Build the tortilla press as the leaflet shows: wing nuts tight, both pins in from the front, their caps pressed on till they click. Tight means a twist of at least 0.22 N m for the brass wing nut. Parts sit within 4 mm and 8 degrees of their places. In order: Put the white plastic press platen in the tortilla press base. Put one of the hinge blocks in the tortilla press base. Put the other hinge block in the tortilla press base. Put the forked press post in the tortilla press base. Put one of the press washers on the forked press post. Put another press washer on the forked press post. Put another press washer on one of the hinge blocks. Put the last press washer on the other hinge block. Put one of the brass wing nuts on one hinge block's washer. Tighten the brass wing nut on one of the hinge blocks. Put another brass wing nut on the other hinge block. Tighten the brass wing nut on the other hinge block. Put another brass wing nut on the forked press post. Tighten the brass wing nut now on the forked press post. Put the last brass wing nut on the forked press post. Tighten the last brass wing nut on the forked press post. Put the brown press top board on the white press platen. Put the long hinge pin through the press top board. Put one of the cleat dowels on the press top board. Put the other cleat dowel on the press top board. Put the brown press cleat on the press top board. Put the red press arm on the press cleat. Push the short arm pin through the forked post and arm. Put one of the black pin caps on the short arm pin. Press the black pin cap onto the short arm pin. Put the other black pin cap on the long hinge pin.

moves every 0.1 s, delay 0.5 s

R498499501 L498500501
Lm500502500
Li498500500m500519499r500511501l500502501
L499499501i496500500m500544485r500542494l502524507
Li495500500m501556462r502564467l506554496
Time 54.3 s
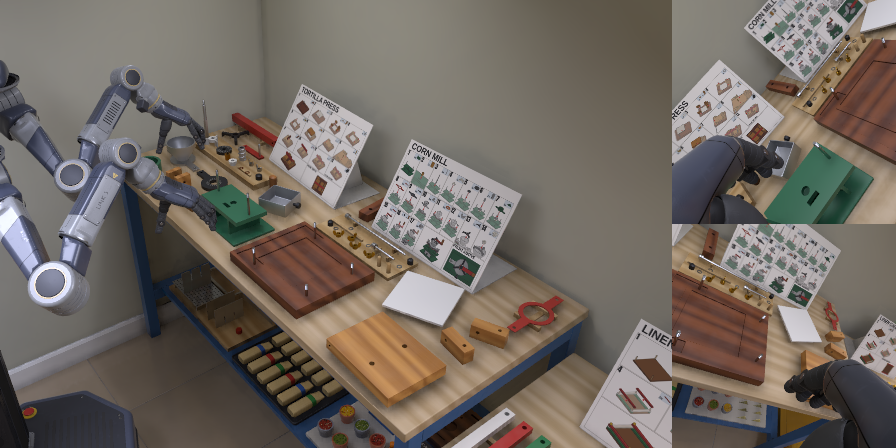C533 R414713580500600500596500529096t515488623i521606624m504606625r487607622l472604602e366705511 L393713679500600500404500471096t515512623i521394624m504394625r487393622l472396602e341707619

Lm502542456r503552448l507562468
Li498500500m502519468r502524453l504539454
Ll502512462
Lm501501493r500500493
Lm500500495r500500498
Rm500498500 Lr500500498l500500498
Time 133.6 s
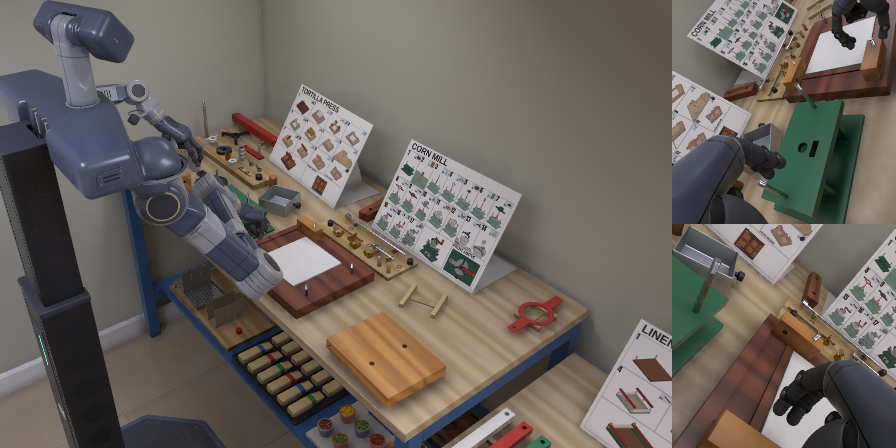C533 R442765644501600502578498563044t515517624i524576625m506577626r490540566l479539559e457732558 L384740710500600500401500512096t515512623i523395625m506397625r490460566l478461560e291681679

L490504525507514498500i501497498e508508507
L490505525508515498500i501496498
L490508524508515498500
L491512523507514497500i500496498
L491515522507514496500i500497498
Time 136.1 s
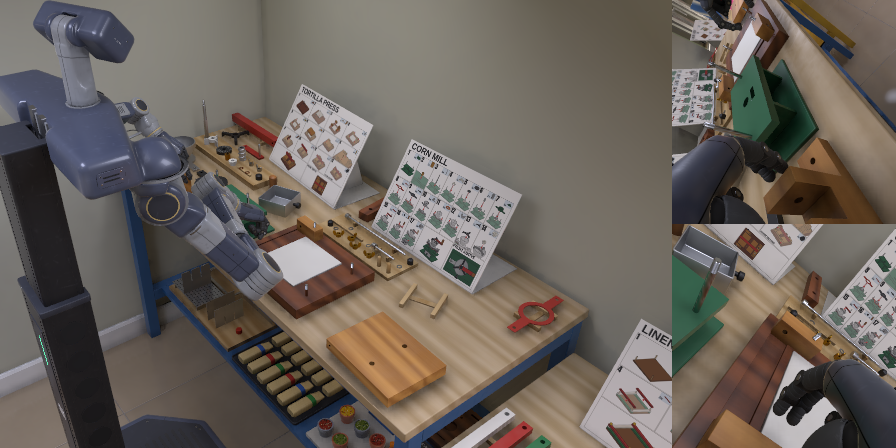C533 R442765644501600502578498563044t515517624i524576625m506577626r490540566l479539559e457732558 L373770741525594524430500571088t515504624i524402625m506401625r490460566l478461560e307703687

Lt500494500i500504500m500505500
Lt500493500i500505500
Lt500493500i500505500m500505500
Lt499493500i500505500m500505500
Lt499493500i500505500m500505500
Lt500493500i500505500m500505500
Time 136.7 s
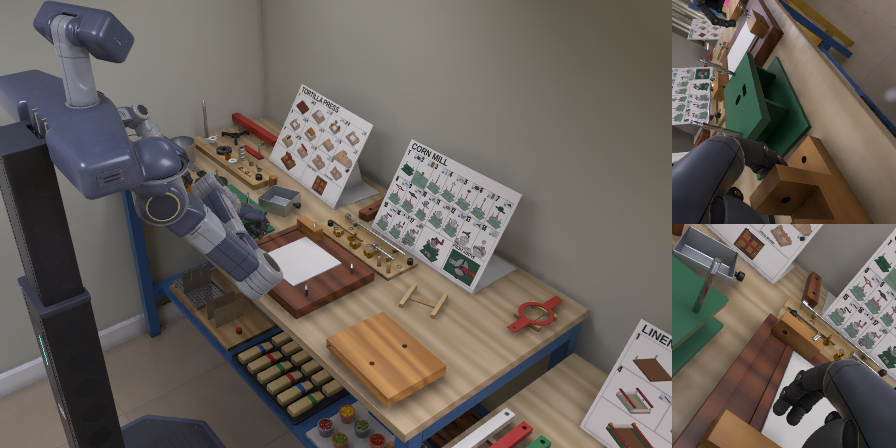C533 R442765644501600502578498563044t515517624i524576625m506577626r490540566l479539559e457732558 L373771741524594524430500571088t515504624i524402625m506401625r490460566l478461560e308703687

Lt500494500i500505500m500505500
Lt500500501i500505500m500505500
Lt500499500i500501500m500500501
Lt501483499i500507500m500507499r500500499l501500499
Lt502466495i499514500m500513498r500500497l501500497
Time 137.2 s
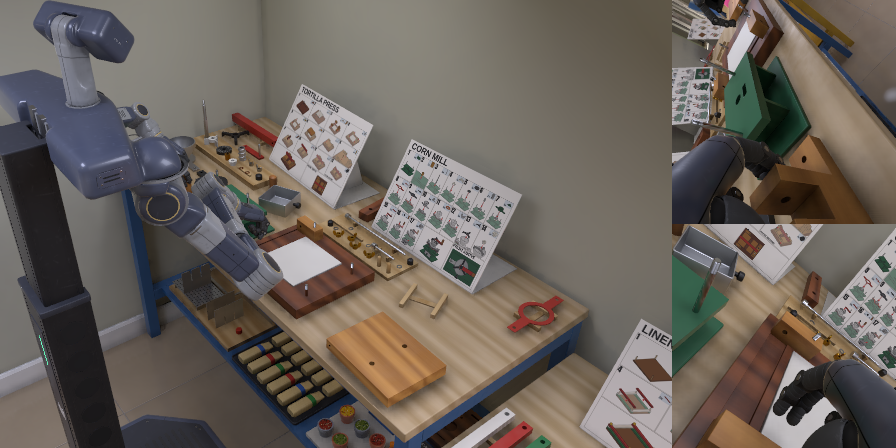C533 R442765644501600502578498563044t515517624i524576625m506577626r490540566l479539559e457732558 L373771741524594524430500571068t515494624i523410625m506410625r490460566l478461560e308703687

Lt503455489i499521498m499520495
R502498498 L500497498m499520496r500500497
R512491494500497500500 L501487498500501500500i498523497m499522495r500500497l501499497
R524483489500494500500 L501475497500502500500
R535477483500491500500e518487473 L503465494500506500500r500500497e496483505
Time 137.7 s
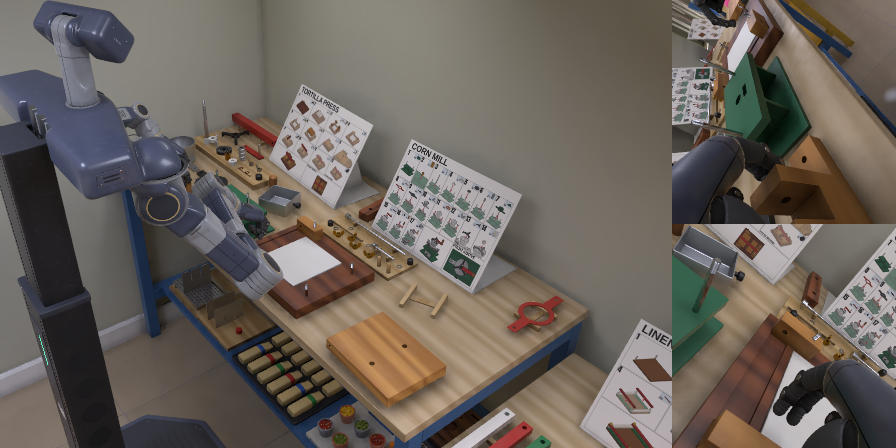C533 R442765644501600502578498563044t515517624i524576625m506577626r490540566l479539559e457732558 L373771741524594524430500571063t515491624i524413625m506413625r490460565l479461559e308703687

R540474478500490500500e520483466 L506458491500509500500r500499497l500500498e498479507
R542475474500489500500e517482461 L509456488500512500500e501479508
R542477472500489500500e512483459 L510458487500513500500r500499497l500500498e503480509
R540479468500489500500e507483457 L511459486500513500500e504480509
R538481465500489500500e503483455 L512460484500513500500e505481509
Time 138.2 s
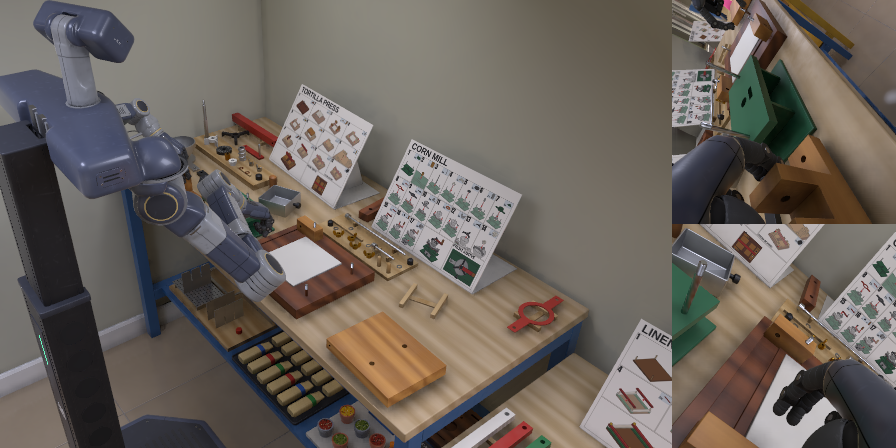C533 R449760641501600501574499567044t515517624i524576625m506577626r490540566l479539559e461729551 L374765741525594523432500573061t516489625i523414626m506413625r490460561l479460555e306699687

R537484461500489500500e497483455 L514462482500513500500m500522495r500499499l500499499e507482508
R535486458500489500500e492484456 L516464479500513500500e508484508
R532489455500489500500e488485457 L519468476500512500500e510486508
R528491452499489500500 L522473473500512500500t502458488r499499499l500499499e512488509
R525493450499489500500 L525480471500513500500e514490509
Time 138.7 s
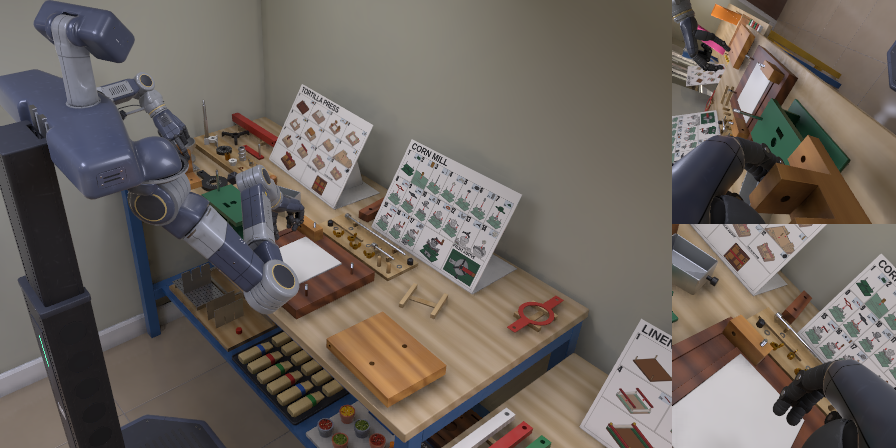C533 R471747626501600501558499581044t515517624i524577625m506577626r490540566l479539559e467720527 L379742734529594518450499587061t516489625i523414626m506413625r490459557l479460552e307688692

R521495449500489500500 L525486470500513500500e516495509
R517497448500489500500 L522492473500510500500e514500507
R514497446499488500500 L516496479499507499500e512500506
R510498445499488500500 L508499488499504499500e506498503
R506499447500489500500 Le504500502
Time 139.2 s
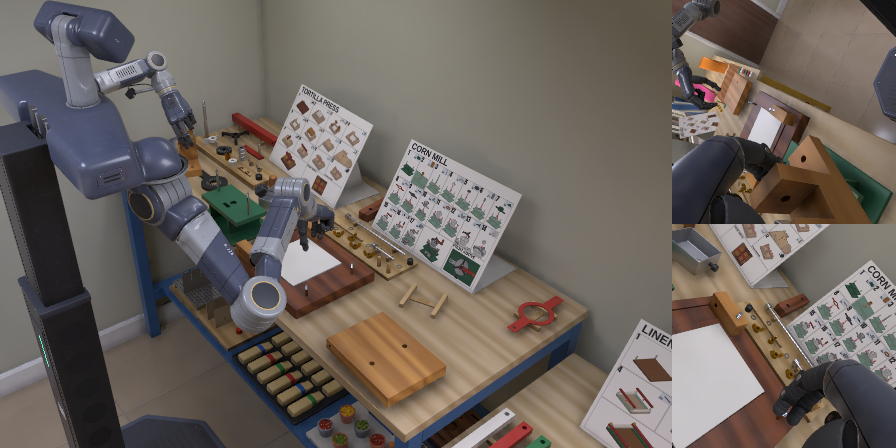C533 R489741603500600501541499591044t515517624i524577625m506577626r490540566l479539559e459712504 L390726722532594510472499596061t515489624i523414626m506413625r490458556l478458551e312681696

R503500456500491500500
R501500468499493500500
R500500483
R500500494
hold
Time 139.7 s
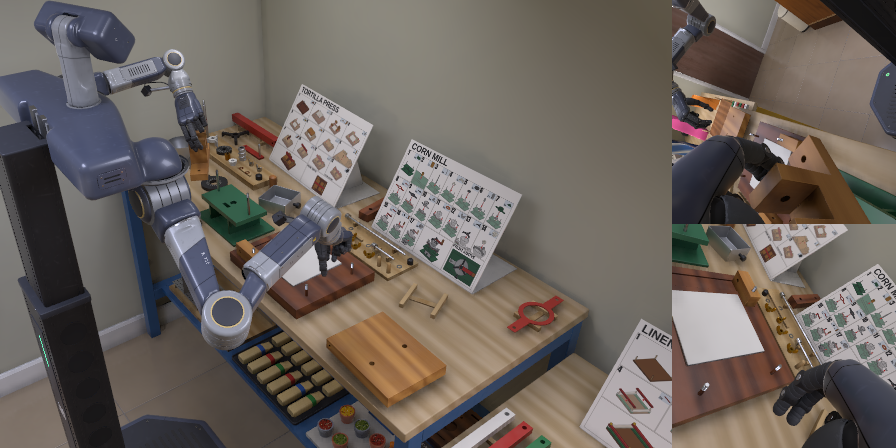C533 R497740574500600501521499598044t515517624i524577625m506577626r490540566l479539559e445709490 L399723711534594505486500599061t515489624i523414626m506413625r490458556l478458551e316680698

hold
hold
B500500495
B500500487
B500500478
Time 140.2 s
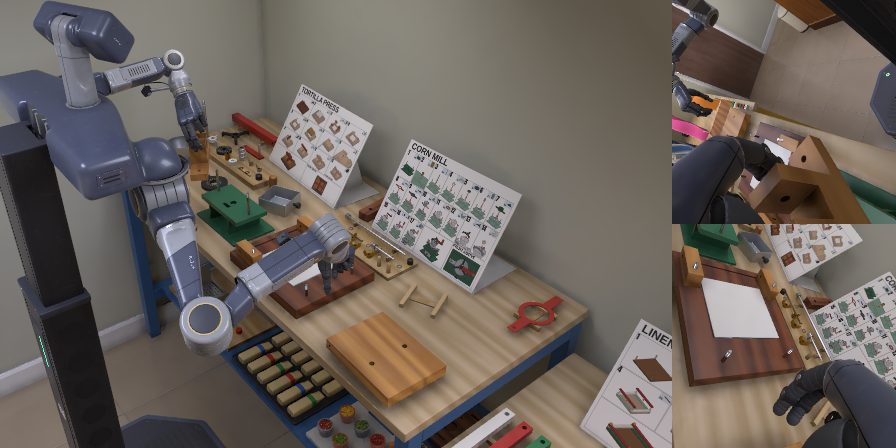C533 R498740562501600500513499599044t515517624i524577625m506577626r490540566l479539559e441709488 L399723711534594505486500599061t515489624i523414626m506413625r490458556l478458551e316681698

B500500469
B500501460
B500501452
B500501445
B499500438
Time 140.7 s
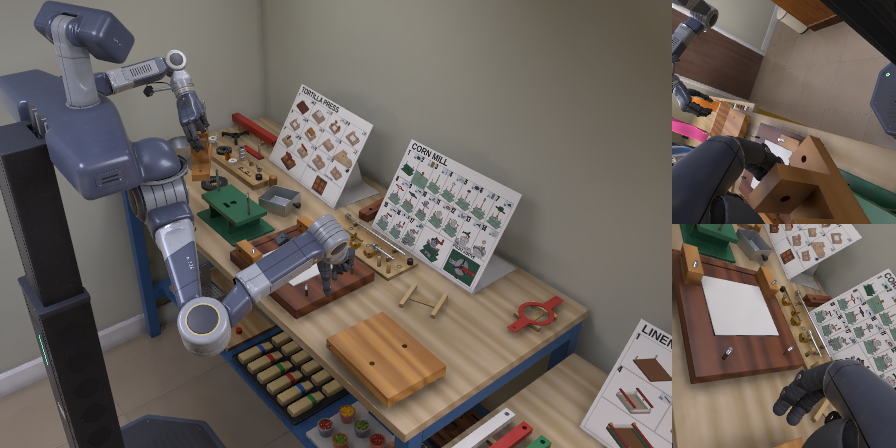C533 R497740559501600500515500599044t515517624i524577625m506577626r490540566l479539559e438709485 L402723710534594504489500599061t515489624i523414626m507413625r490458556l478458551e321681700

B499500432
B500501428
B500501424
B500501421
B500501420
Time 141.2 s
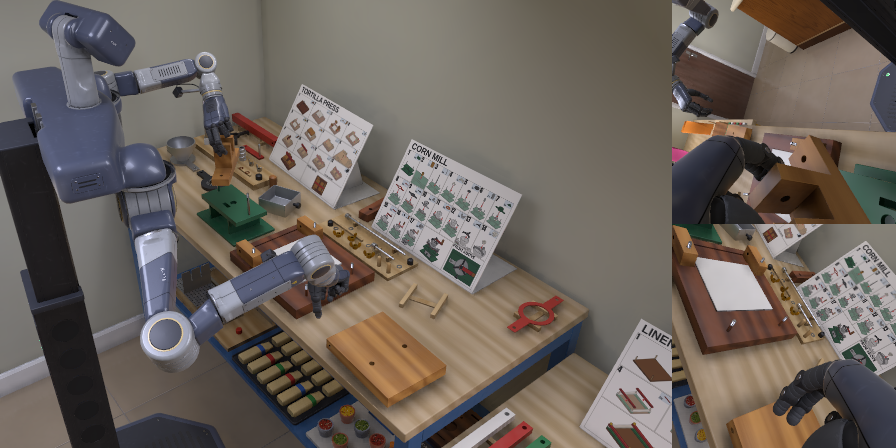C533 R492740536500600500532500595044t515517624i524577625m506577626r490540566l479539559e419709473 L425724702534594498506500600061t515489624i523414626m507413625r490458556l478458551e345681706

B500501420
B499500420
B499500421
B500501424
B500501428
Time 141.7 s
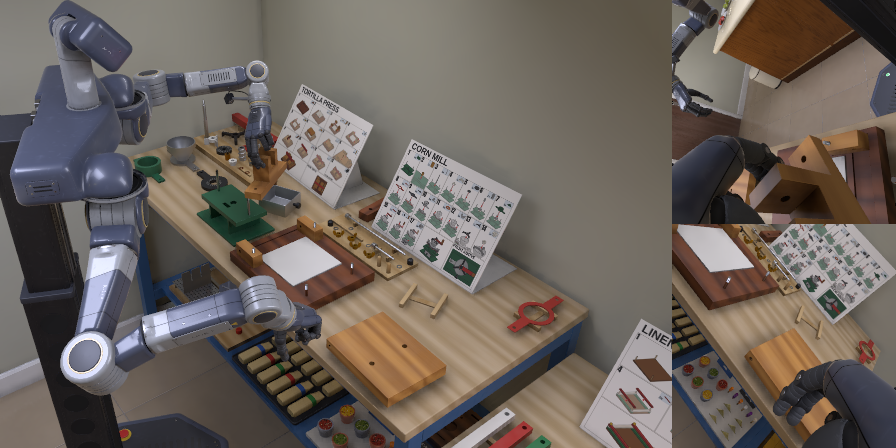C533 R475740502500600500558500582044t515517624i524577625m506577626r490540566l479539559e387709461 L458724679532594488534500594061t515489624i523414626m507413625r490458556l478458551e382681706

B500501433
R499499501 B500501439
B500501446
B500500453
B500500461
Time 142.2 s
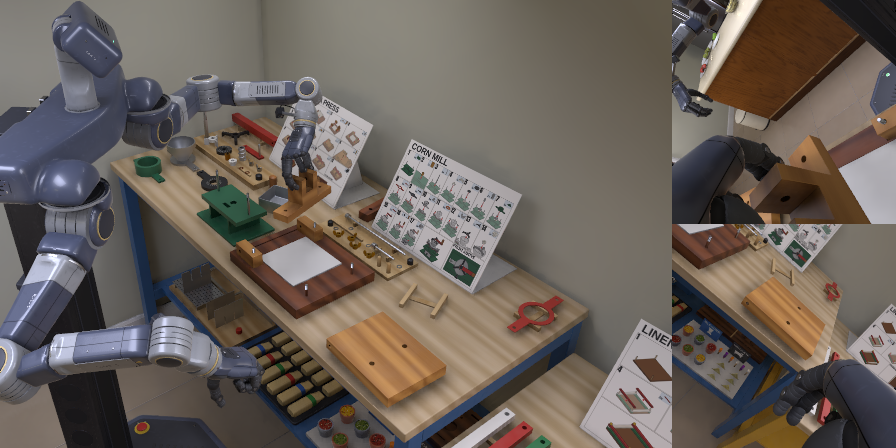C533 R448740472500600500579500561044t515517624i524577625m506577626r490540566l479539559e352709460 L483723647528594479560500580061t515489624i523414626m507413625r490458556l478458551e419681695

B499500470
B499500478
B500500487
hold
hold
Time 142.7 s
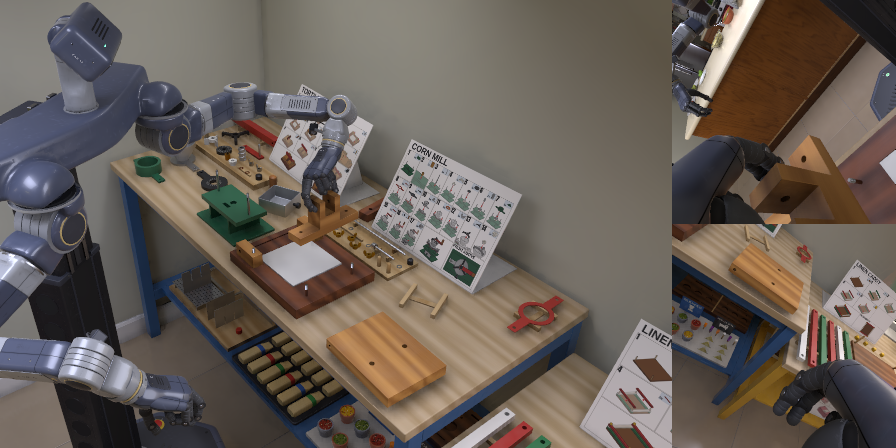C533 R424740457500600500590500543044t515517624i524577625m506577626r490540566l479539559e329709464 L495723621523594474576500565061t515489624i523414626m507413625r490458556l478458551e441681682

hold
hold
hold
L499509503
L499522505
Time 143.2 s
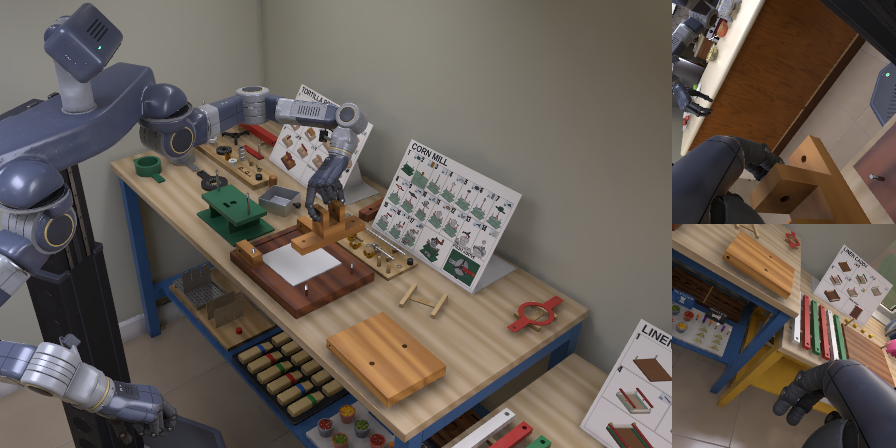C533 R417740454500600500593500538044t515517624i524577625m506577626r490540566l479539559e324709466 L497723613521594473579500561061t515489624i523414626m507413625r490458556l478458551e445681678

L499532505e498515499
L500537504500499500500e498517498
L500539503e498518497
L498537501e499518496
L498530501e500514496
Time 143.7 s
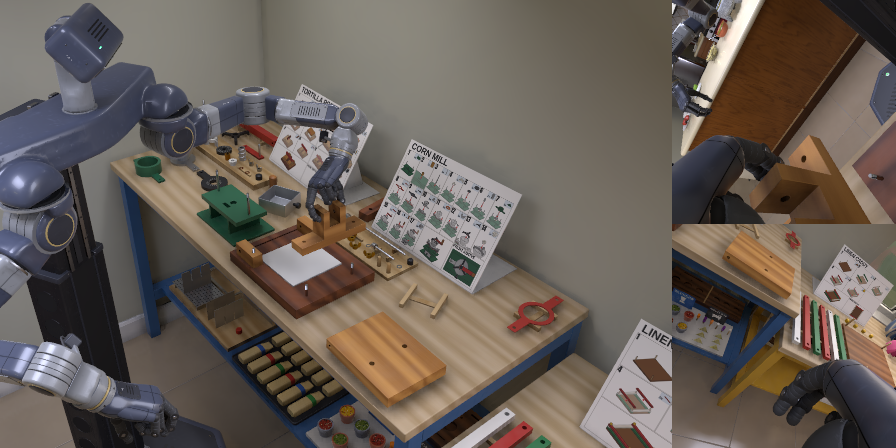C533 R417740454500600500593500538044t515517624i524577625m506577626r490540566l479539559e324709466 L497727614521594473579500561061t515489624i523414626m507413625r490458556l478458551e445684679

L499522501e500510497
L499511501
hold
L498499500
hold
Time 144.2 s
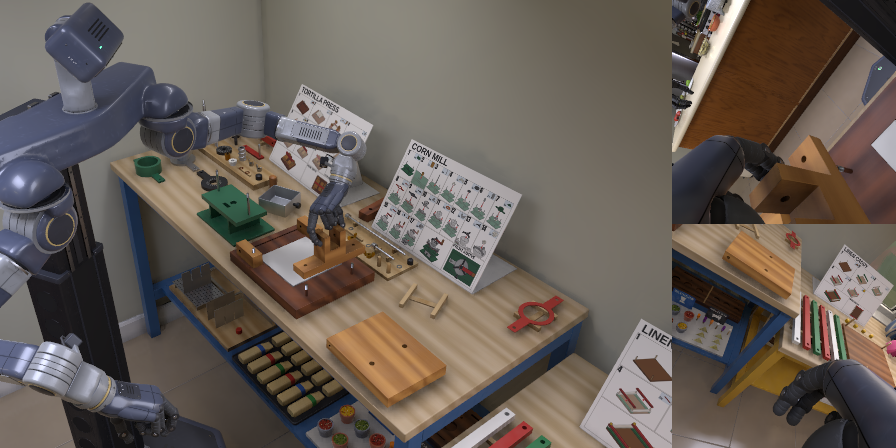C533 R417740454500600500593500538044t515517624i524577625m506577626r490540566l479539559e324709466 L498747615521594473579500562061t515489624i523414626m507413625r490458556l478458551e443693677

hold
hold
L500499501500499501500
L501501501501498501500
L501503501501498501500
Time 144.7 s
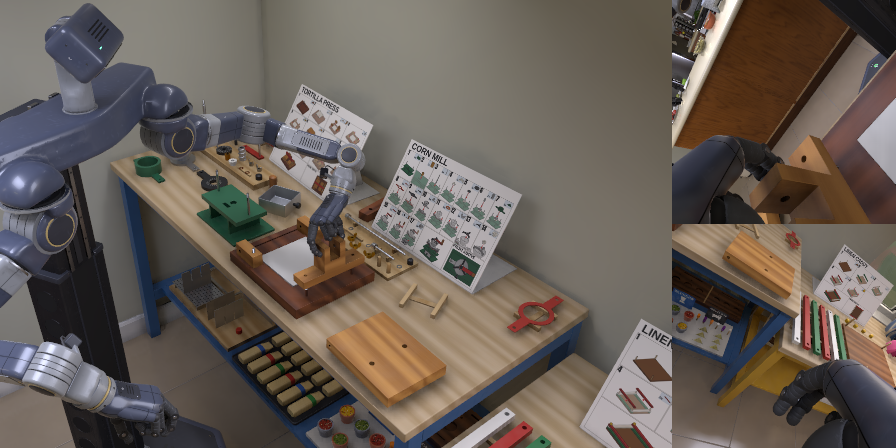C533 R417740454500600500593500538044t515517624i524577625m506577626r490540566l479539559e324709466 L498752615521594473579500562061t515489624i523414626m507413625r490458556l478458551e443694677

L501503501500498501500
L500502500
L499501500500500500500
L499501500
L499502500
L498503500
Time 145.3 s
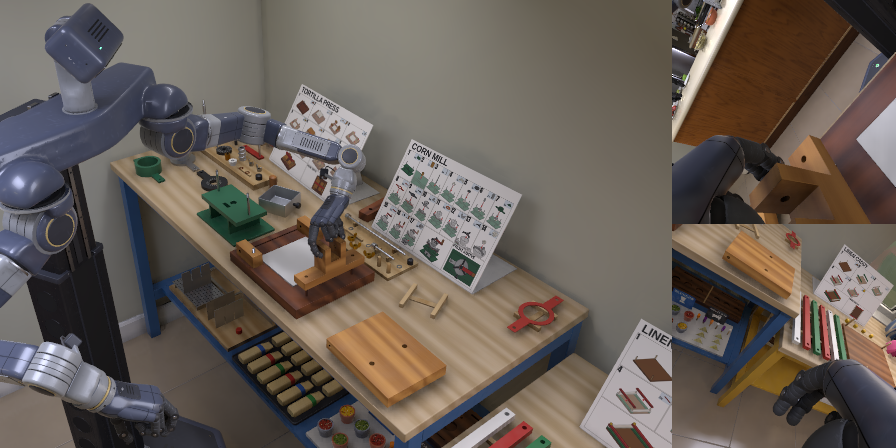C533 R417740454500600500593500538044t515517624i524577625m506577626r490540566l479539559e324709466 L498753616520595474577501564061t515489624i523414626m507413625r490458556l478458551e444695676

L498505501
L499499500500500500500t504458488i499522497m499521496r500499500
L499494500
hold
hold
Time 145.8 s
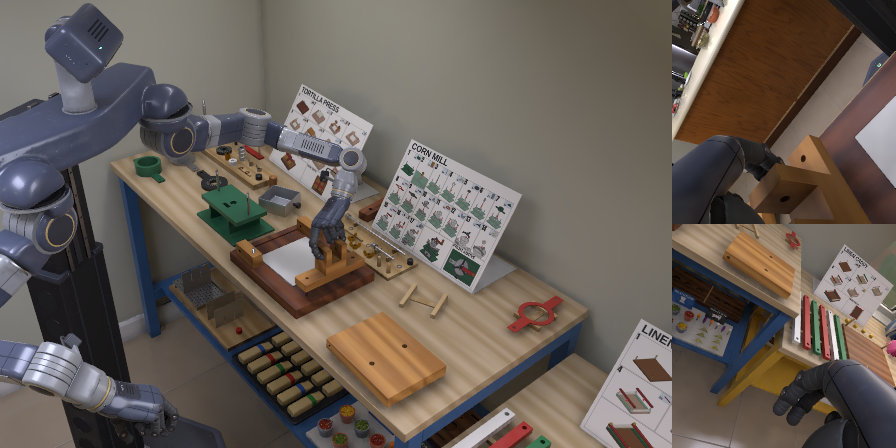C533 R417740454500600500593500538044t515517624i524577625m506577626r490540566l479539559e324709466 L499755616520594474577501564061t515489624i523414625m506414625r490458556l478458551e444696676

hold
hold
hold
L499499500501500499500
L499500499
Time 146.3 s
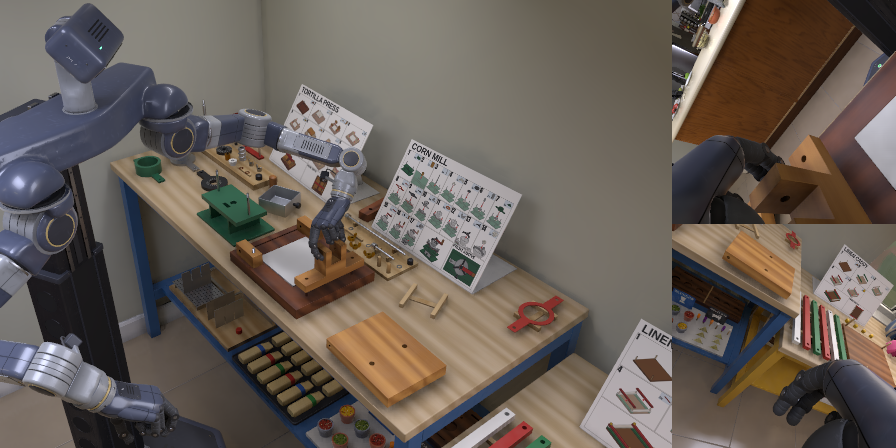C533 R417740454500600500593500538044t515517624i524577625m506577626r490540566l479539559e324709466 L499755616520595474577502564061t515489624i524414625m506413625r490457556l478458551e444696676

hold
L499499499
hold
L498499500
L497499501
L497499503
L498499503
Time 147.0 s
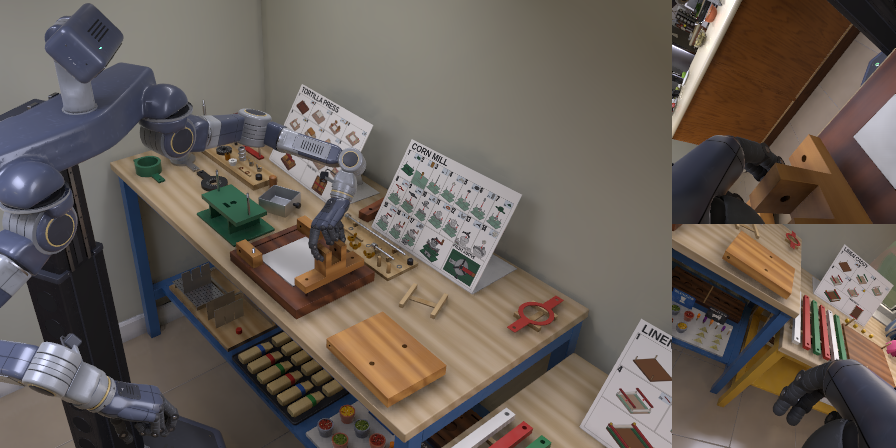C533 R417740454500600500593500538044t515517624i524577625m506577626r490540566l479539559e324709466 L499755615520595475577500564061t515489624i524414625m506413625r490457556l478458551e444696676

L500499503
hold
L501499500
L501499499
L501499499
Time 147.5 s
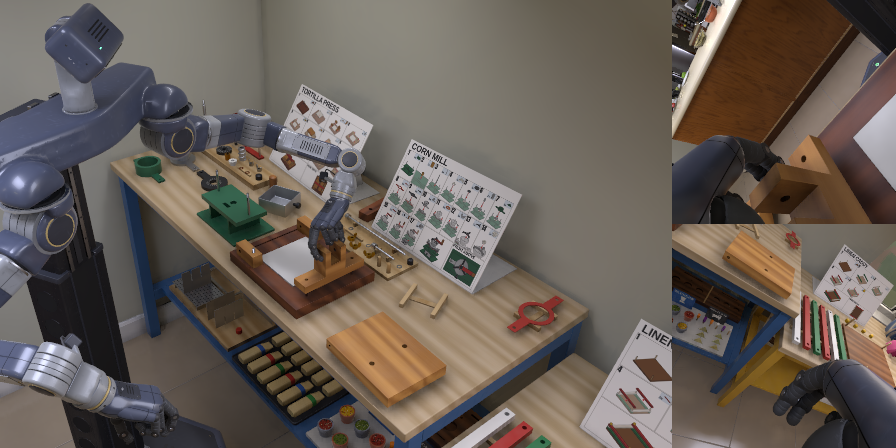C533 R417740454500600500593500538044t515517624i524577625m506577626r490540566l479539559e324709466 L498755616521595475577500564061t515489624i524414625m506413625r490457556l478458551e443696676

L500499499
L498499501
L498500501
L498503501
L499505501
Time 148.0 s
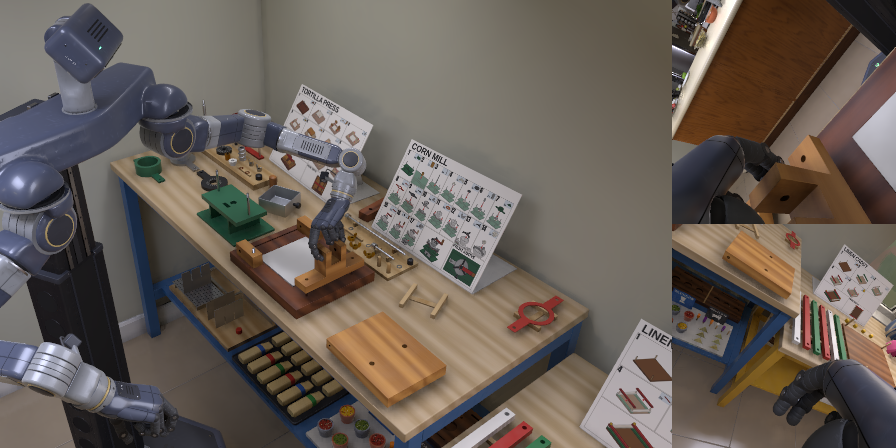C533 R417740454500600500593500538044t515517624i524577625m506577626r490540566l479539559e324709466 L499755616520595475577501564060t515489624i524413625m506413625r490457556l478458551e444696675

L499504501t502459489m500522496
L499504500
L499504500
L499499500
L499498501
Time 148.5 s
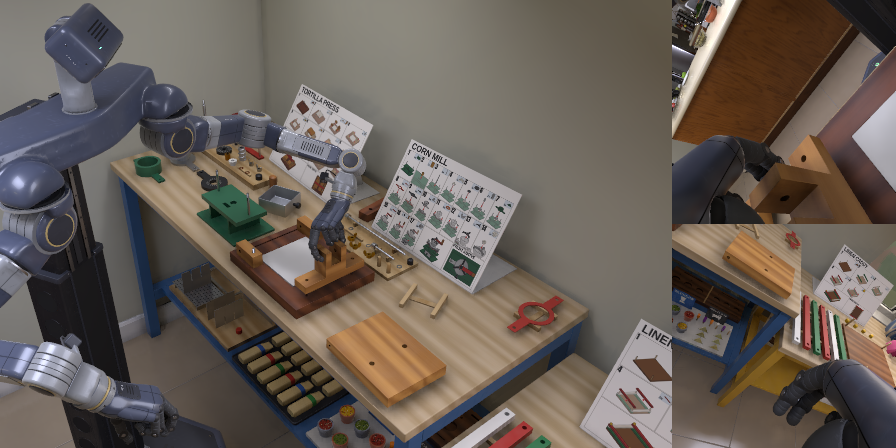C533 R417740454500600500593500538044t515517624i524577625m506577626r490540566l479539559e324709466 L499757616520595475577500564060t515489624i524413625m506413625r490457556l478458551e444697675

hold
hold
hold
hold
hold
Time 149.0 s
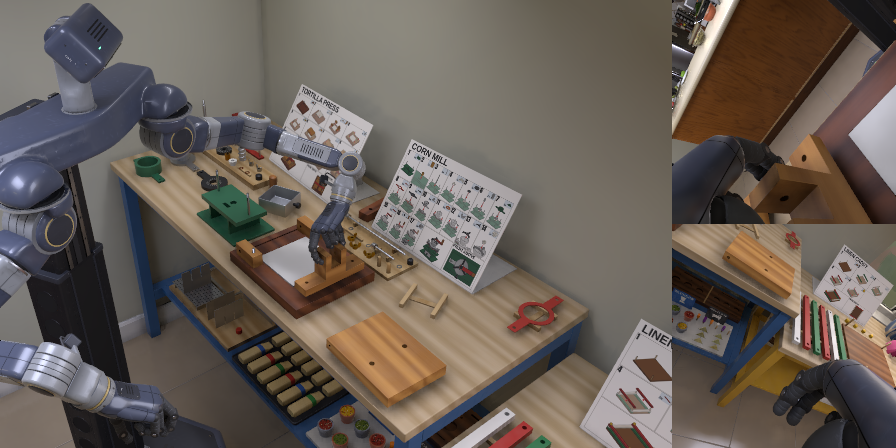C533 R417740454500600500593500538044t515517624i524577625m506577626r490540566l479539559e324709466 L499758616521595475577500564061t515489624i524413625m506413625r490457556l478458551e444698675

L499499500
L499500500
hold
L499500499
L498500499
L497500500
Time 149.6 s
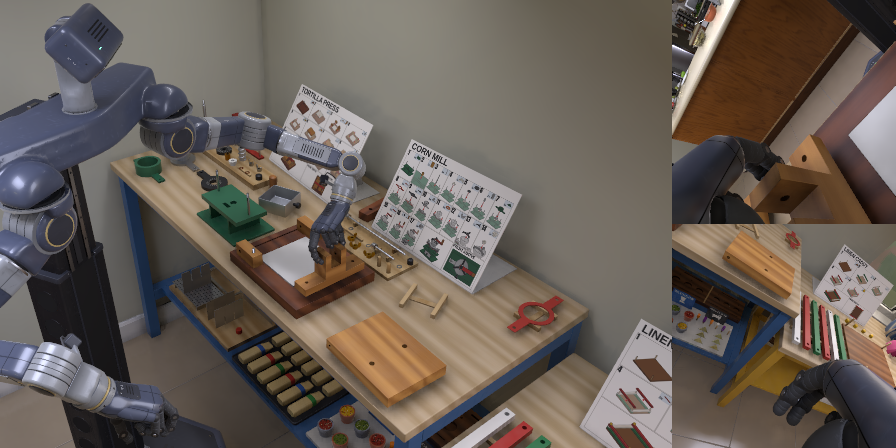C533 R417740454500600500593500538044t515517624i524577625m506577626r490540566l479539559e324709466 L499758616520595475577501564061t515489624i524413625m507413626r490457556l478458551e444698675

L497500502
L498499503
Lt504459489m499523496
L500498502
hold
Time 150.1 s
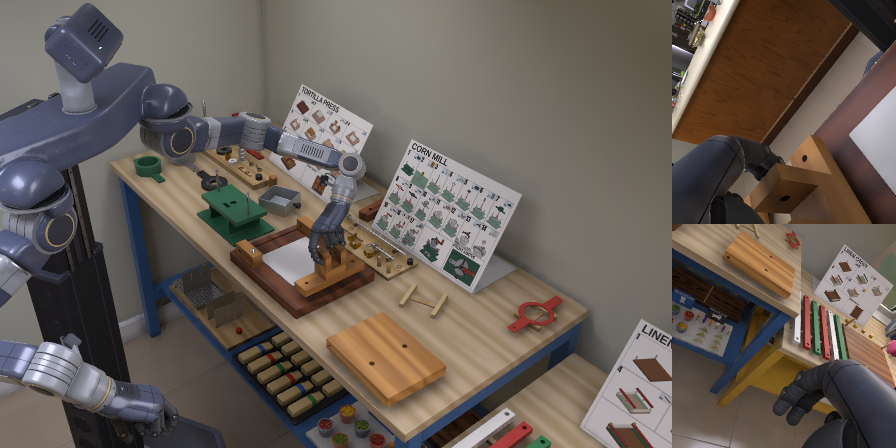C533 R417740454500600500593500538044t515517624i524577625m506577626r490540566l479539559e324709466 L498758615520595475577500564060t514489624i524414625m507413626r490457556l478458551e444698675

L501499501
L501499500
L501499499
L500499500
L499499501
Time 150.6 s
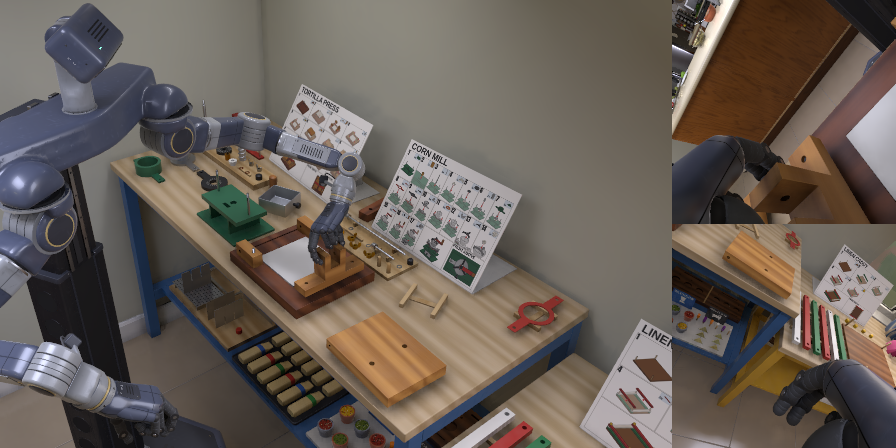C533 R417740454500600500593500538044t515517624i524577625m506577626r490540566l479539559e324709466 L498758616520595475577501564060t515488624i524413625m506413626r490457556l478458551e443698675

L498500501
L498502501
L499503501
L499503501
L499502501
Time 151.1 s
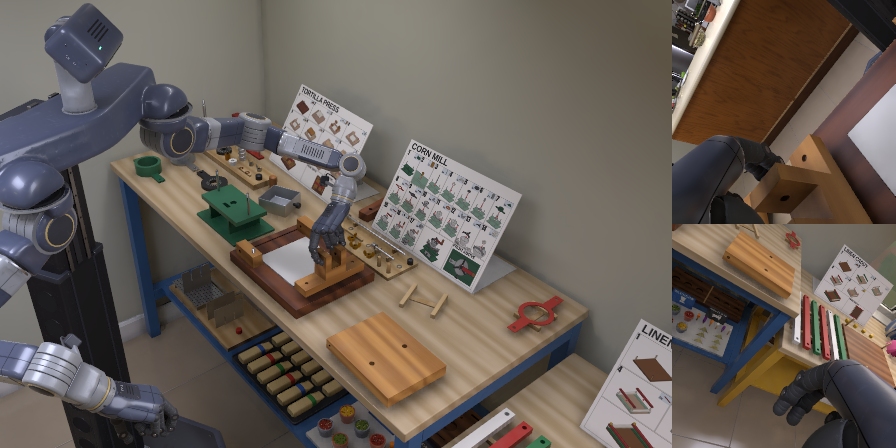C533 R417740454500600500593500538044t515517624i524577625m506577626r490540566l479539559e324709466 L499758616520595475577501564061t515489624i524413625m506413626r490457556l478458551e444698675

hold
hold
L499499501
L499502501
L499505501
